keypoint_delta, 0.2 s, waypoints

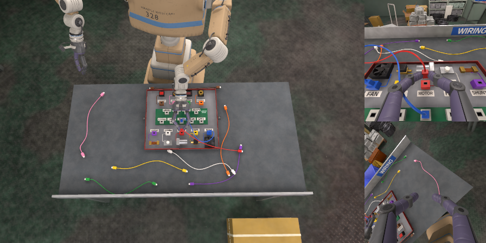R -502 1153 685, -7 81 -59, -66 41 64, 28, tips 0 -22 146, 0 22 146. L -10 1351 450, 2 53 -85, -100 -1 -3, 8, tips 0 13 146, 0 -12 146. Base. Camera 1437, 0 94 34, 100 0 0

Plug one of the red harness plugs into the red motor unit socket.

R500500500503499497497502502t500499499i500500500 L500500500508501501493501500t500488495i500517492
